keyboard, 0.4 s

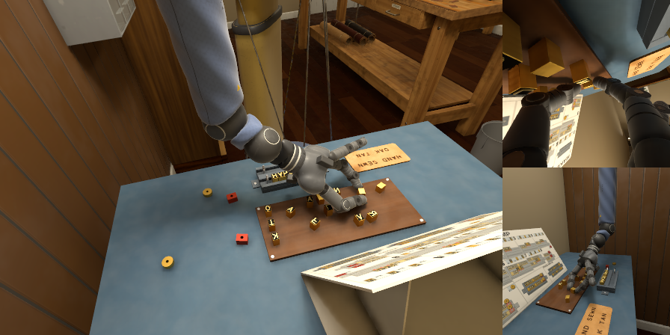R 206 494 429, 82 57 -4, 26 -31 92, 71, tips 0 -21 177, 15 21 178, -15 125 156. Base. Camera 528, -7 68 73, 100 10 0

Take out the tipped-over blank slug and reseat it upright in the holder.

> r15 w1
